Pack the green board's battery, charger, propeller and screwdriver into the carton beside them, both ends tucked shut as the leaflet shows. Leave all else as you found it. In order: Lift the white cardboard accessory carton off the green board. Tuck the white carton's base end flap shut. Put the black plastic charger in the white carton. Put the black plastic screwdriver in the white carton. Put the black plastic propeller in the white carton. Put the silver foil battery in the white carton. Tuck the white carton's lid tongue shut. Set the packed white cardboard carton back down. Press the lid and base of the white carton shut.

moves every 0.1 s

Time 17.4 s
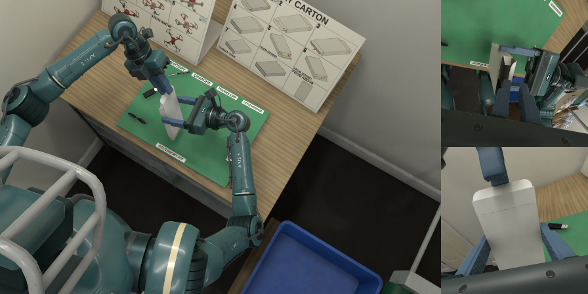C573 R462775366407524527532525591073e519771276 L465755370541583463585450482014e385723346

L498506499
L499505499
L500505499
L501505499
L501504499
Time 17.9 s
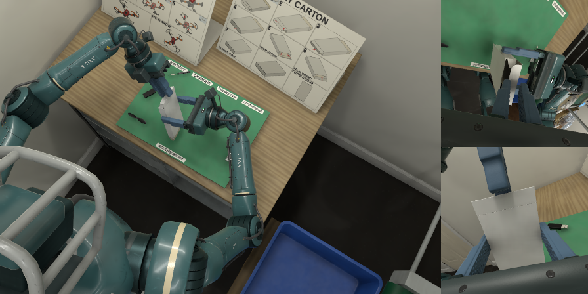C573 R462775366407524527533525591073e519771276 L465758370541583463585450482014e384725345

L500503499
L500502499
hold
hold
L500500500500500500497
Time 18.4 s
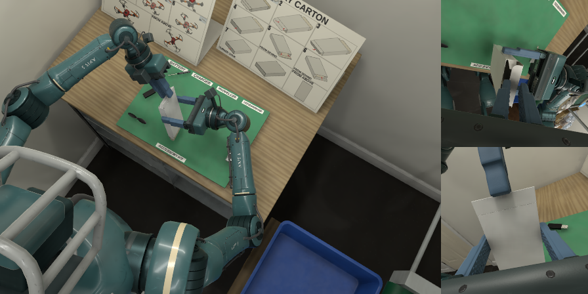C573 R462775366407524527532525591073e519771276 L465759370541583463585450482014e383725345

hold
L499501500499499498500
L497503500498498494500e490513498
L496504500497498492500
L496504501497497491500
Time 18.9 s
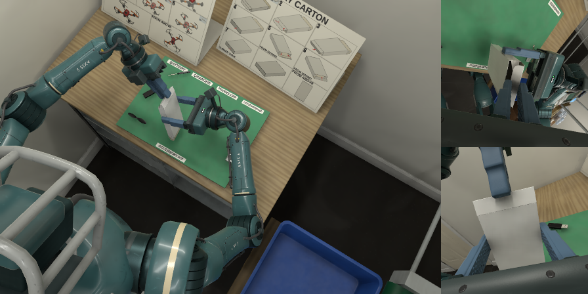C573 R462775366407524527532525591073e519771276 L464760370549578461580442486011e380730344

L498503500497498491500
L499503500497499493500
L499503499498499496500
L499503500
L499503500
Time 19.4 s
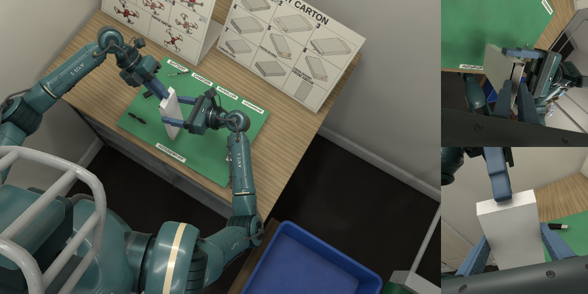C573 R462775366407524527533525591073e519771276 L463761370557572460575435490011e376735343

hold
hold
L499501500
L499501500500500500497
L499502500
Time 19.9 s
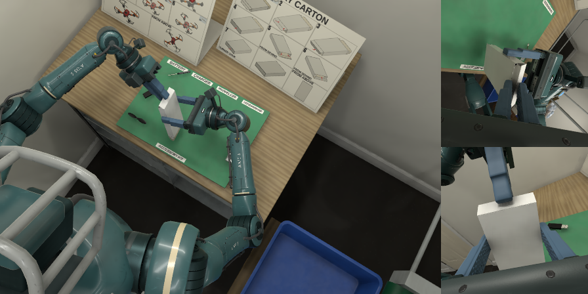C573 R462775366407524527532525591073e519771276 L463762370557572460575435490007e376735343

L499501500
L499502500500500500504
L499501500
hold
hold
